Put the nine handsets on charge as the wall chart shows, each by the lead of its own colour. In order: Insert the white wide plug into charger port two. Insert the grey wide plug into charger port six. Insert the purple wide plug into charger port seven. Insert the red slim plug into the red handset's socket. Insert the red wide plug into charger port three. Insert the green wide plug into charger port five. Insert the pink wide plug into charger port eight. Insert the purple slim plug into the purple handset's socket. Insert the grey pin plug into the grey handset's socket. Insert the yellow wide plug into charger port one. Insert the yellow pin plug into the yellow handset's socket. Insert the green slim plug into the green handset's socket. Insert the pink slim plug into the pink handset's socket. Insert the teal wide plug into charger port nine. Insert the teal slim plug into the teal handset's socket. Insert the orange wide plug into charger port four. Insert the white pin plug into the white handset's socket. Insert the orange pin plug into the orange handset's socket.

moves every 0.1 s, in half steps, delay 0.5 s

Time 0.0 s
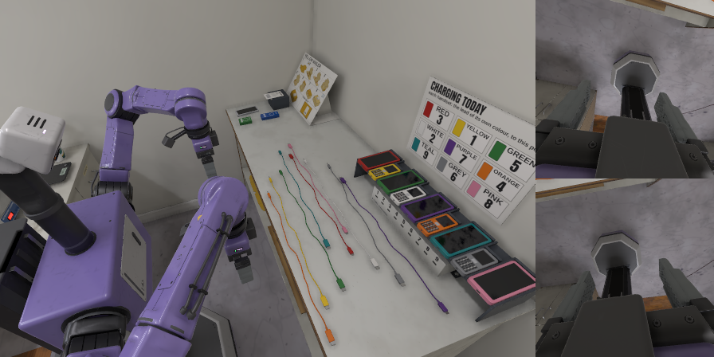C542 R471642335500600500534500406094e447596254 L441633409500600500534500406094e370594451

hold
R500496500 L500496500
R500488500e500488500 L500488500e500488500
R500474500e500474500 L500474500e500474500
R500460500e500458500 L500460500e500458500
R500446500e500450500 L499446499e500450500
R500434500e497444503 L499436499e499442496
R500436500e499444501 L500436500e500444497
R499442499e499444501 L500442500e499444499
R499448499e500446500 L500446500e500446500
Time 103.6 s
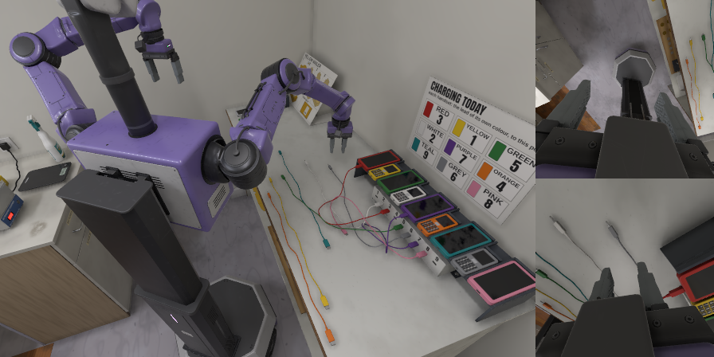C542 R556678483500600499600500493036e500577438 L401589483500600500595500469094e324550453

R501514499500490500500
R500504500
hold
hold
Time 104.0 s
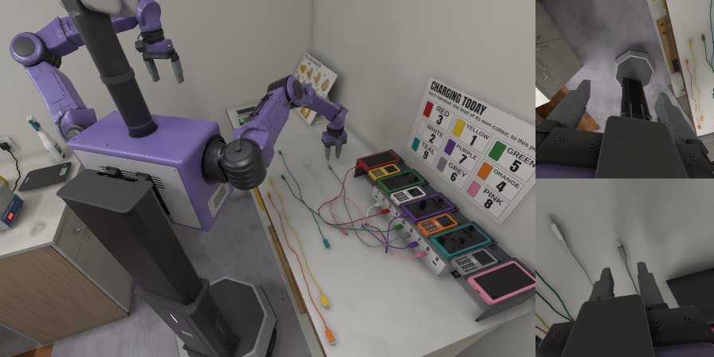C542 R554693488500600500598500519036e503589440 L401589483500600500595500469094e324550453

hold
R499514501500496500483
R497528503500492500500
R497546503
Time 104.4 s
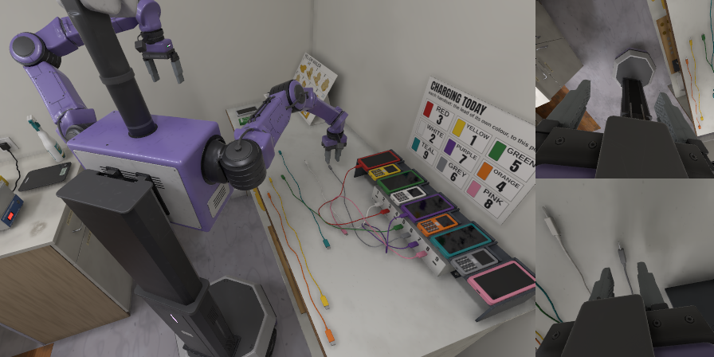C542 R554696488500600500597500526036e505592440 L401589482500600500595500469094e324550453

R497554503
R497550503501498499500
R499538501
R499522501
R499510499
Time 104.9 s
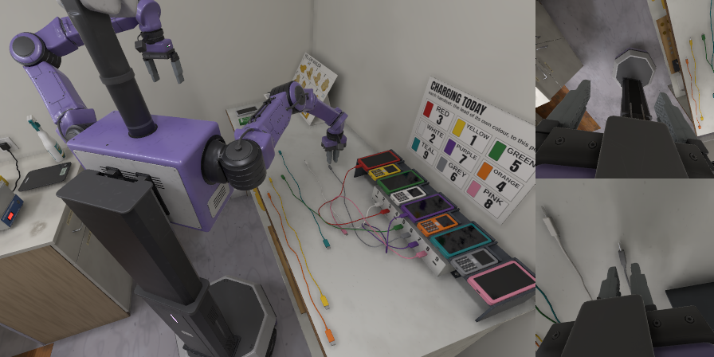C542 R554698488500600500596500527019e505594440 L401589482500600500595500469094e324550453

hold
hold
R500500500
R500500500500500500481
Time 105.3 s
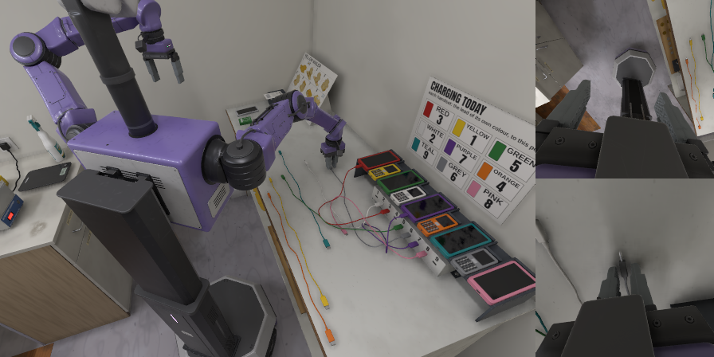C542 R553706489500600500596500529019e506601440 L401589483500600500595500469094e324550453

hold
hold
hold
hold
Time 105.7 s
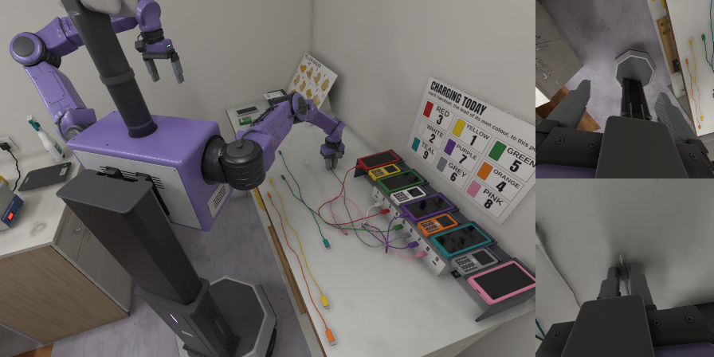C542 R553707488500600500596500529019e506602440 L401589482500600500595500469094e324550453

hold
R497478500e489484506
R494454497
R489416497500502500500
R486388491499506501500
R489370480499510501500
R496370459499516501500
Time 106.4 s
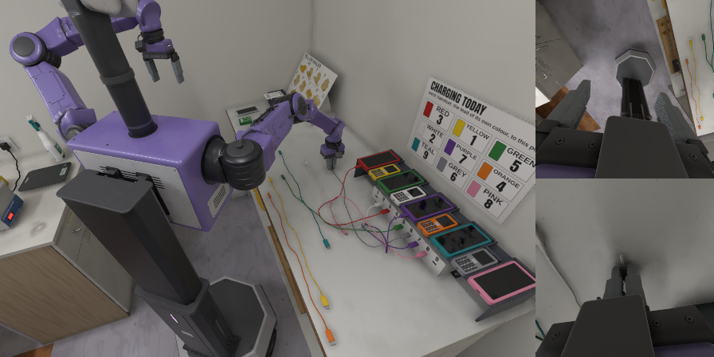C542 R553707488500600500596500529009e506602440 L401589482500600500595500469094e324550453

R511392429499522501500e476392473
R526420401499528501500e487408467
R538454380499534501500e503430466
R545478367499538501500e516446465
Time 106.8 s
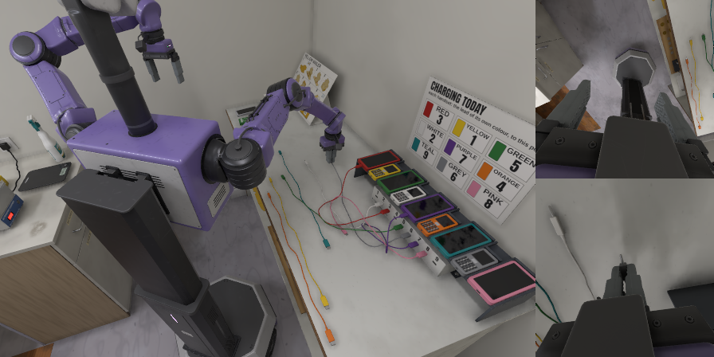C542 R551693488500600500596499528009e503591441 L401589483500600500595500469094e324549453

R550494363499542501500
R550498363499546501500
R550500363499550499500
R548500364499550499500
